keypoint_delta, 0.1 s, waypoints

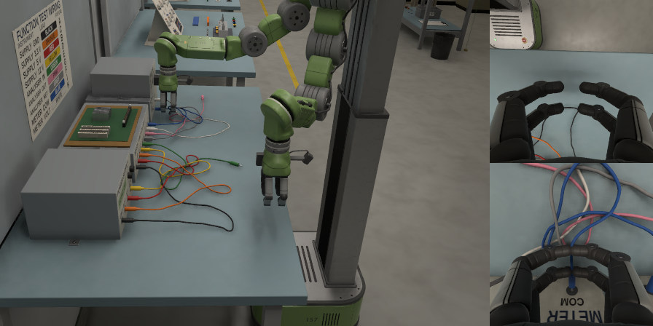R -252 752 1720, -1 100 0, 7 0 -100, 0, tips 19 -5 130, 18 5 130, -18 8 130, -18 -7 130. L 104 695 1053, 0 100 1, 6 1 -100, 20, tips 18 18 131, 18 -18 130, -18 -19 130, -18 18 131. Base. Camera 781, 2 49 87, 100 -5 0

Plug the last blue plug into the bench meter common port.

R494500500500499504501499495t500520483i500471474m500471475r500530474 L500500500501500496500500505t500500500i500500500m500500500r500500500 B500500500
